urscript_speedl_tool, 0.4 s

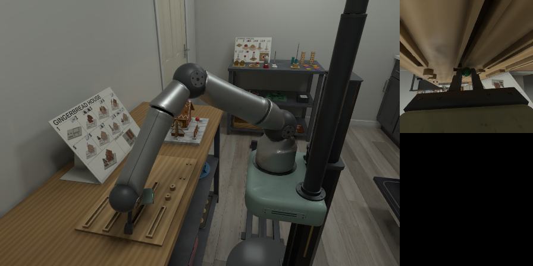R -219 588 644, -7 68 73, -100 0 -9, 21. Base. Camera 620, -1 47 89, 100 2 0

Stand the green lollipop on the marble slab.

speedl(in_tool([-0.085, -0.018, -0.032, 0.10, 0.08, 0.06]), a=5)
rq_move(254)
set_base([0.000, 0.000, 0.000])
